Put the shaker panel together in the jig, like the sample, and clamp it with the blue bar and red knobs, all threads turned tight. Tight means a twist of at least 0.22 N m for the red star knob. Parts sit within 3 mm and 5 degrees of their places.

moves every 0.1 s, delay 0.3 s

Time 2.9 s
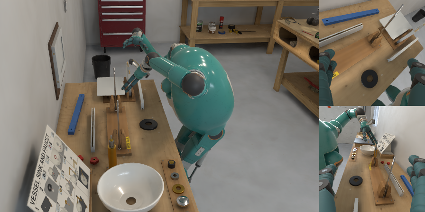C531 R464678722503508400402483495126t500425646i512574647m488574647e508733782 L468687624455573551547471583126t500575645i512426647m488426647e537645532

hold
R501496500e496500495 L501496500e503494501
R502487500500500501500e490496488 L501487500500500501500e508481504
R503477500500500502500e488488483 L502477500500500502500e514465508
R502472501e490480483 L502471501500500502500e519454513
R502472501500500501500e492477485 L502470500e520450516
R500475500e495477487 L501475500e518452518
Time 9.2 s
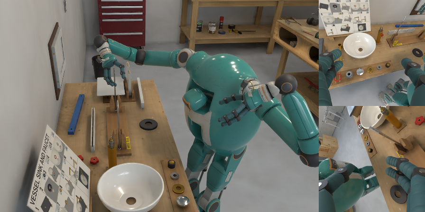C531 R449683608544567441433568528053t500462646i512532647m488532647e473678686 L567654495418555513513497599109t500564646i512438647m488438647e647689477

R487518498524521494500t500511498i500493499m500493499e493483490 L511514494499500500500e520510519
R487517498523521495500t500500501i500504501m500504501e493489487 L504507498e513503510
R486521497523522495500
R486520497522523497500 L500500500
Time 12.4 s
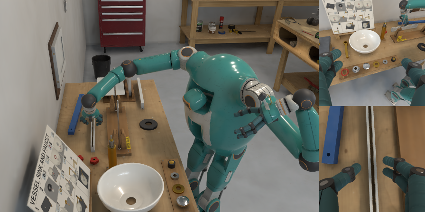C531 R412750611491586550598500519036t500473645i512526646m488526646e461679639 L577661489416553511514501599109t500564645i512437647m488437647e654699487

R498516509t500507502i500491501m500491501
R499509505t500501500i500498500m500498500
R500504502t500514494i500489496m500489496
Rt500523488i500482492m500482492
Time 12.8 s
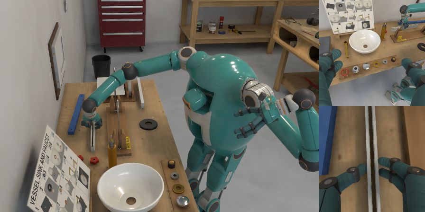C531 R411760617491586550598499519019t500483644i512518646m488518646e462684641 L577661489416553511514501599109t500564645i512437647m488437647e654699487

Ri500482493m500482493
Rt500523489i500481493m500481493
R500499500
R500496500
R500490500i500481492
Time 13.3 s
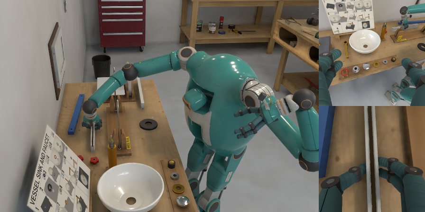C531 R411761618491586550598500519013t500485643i512516645m488516645e462684641 L577661489416553511514501599109t500564645i512437647m488437647e654699487

R501479500
R505469500
R511462502
R517459502
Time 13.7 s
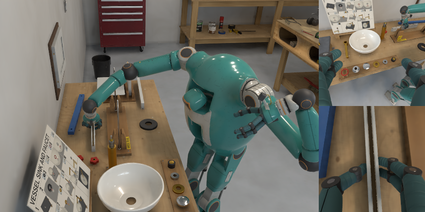C531 R411758618491586550598500519013t500486644i512516646m488516646e462682643 L577661489416553511514501599109t500564645i512437647m488437647e654699487

R523460503
R527463504
R530465504e501473521
R532468504e501465517
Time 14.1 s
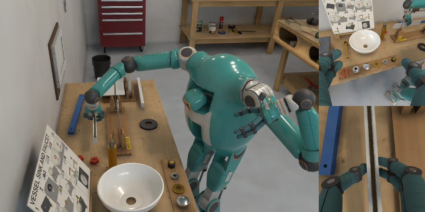C531 R416742618490586550598500519013t500486644i512516646m488516646e460673652 L577661489416553511514501599109t500564645i512437647m488437647e654699487

R534475505e502465515
R534483506500500499500e503475514
R527491505e503488511
R518497503e502496506
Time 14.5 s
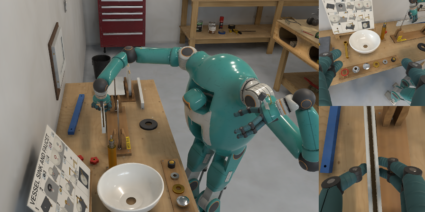C531 R429728620490586550598500519013t500486644i512516646m488516646e461660661 L577661489416553512514501599109t500564645i512437647m488437647e654699487

R509501501
hold
hold
hold
